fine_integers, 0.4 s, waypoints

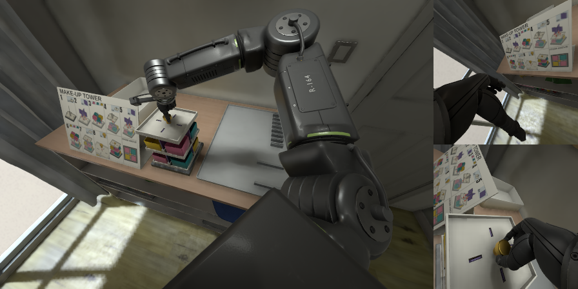R 571 -168 241, -2 1 -100, 97 -26 -2, 15, tips 11 20 104, 14 59 105, 5 37 55, -8 34 50, -18 33 45. L 504 264 306, 0 0 -100, -100 0 0, 81, tips 13 10 103, 18 -89 104, 3 -90 105, -11 -90 102, -24 -88 86. Base. Head -38 49. Camera 116 -48 583, 52 -40 -76, -61 -79 0
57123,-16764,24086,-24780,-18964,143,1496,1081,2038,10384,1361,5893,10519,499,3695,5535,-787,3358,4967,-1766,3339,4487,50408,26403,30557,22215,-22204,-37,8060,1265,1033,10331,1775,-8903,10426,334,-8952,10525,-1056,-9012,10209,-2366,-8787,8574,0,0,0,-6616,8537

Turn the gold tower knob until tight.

57238,-16684,24243,-28547,-13023,-42,51,1516,3689,10001,1545,4086,9999,500,3799,5253,-885,3456,4798,-1773,3428,4325,50402,26459,30549,22205,-22198,-16,8060,1265,1033,10331,1776,-8903,10426,334,-8952,10525,-1056,-9012,10209,-2366,-8787,8574,0,11,1,-6602,8533
